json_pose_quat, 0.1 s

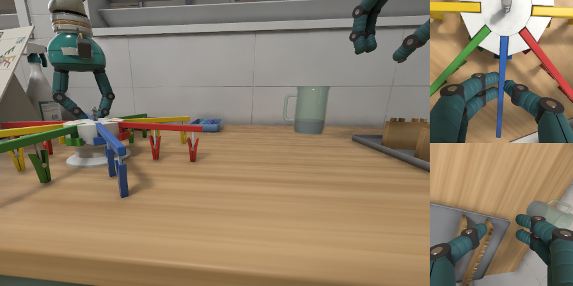R 525 -262 1074, 41 -2 -91, 86 35 38, 38, tips 0 -28 146, 12 27 147, -12 27 146. L 596 256 958, 2 -1 -100, -61 79 -3, 3, tips 0 10 145, 12 -10 146, -12 -10 147. Base. Head 0 14. Camera 195 0 1003, 97 0 -25, 0 -100 0
{"right": {"position": [0.525, -0.262, 1.074], "rotation": [0.175, 0.559, 0.802, 0.112], "gripper": 0.038, "thumb": [0.000, -0.028, 0.146], "index": [0.012, 0.027, 0.147], "middle": [-0.012, 0.027, 0.146]}, "left": {"position": [0.596, 0.256, 0.958], "rotation": [0.009, -0.321, 0.947, -0.011], "gripper": 0.003, "thumb": [0.000, 0.010, 0.145], "index": [0.012, -0.010, 0.146], "middle": [-0.012, -0.010, 0.147]}, "base": [0.000, 0.000, 0.000], "head": [-0.001, 0.250]}

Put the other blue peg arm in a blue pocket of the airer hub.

{"left": {"gripper": 0.000, "thumb": [0.000, 0.002, 0.142], "index": [0.012, -0.004, 0.144], "middle": [-0.012, -0.003, 0.145]}}
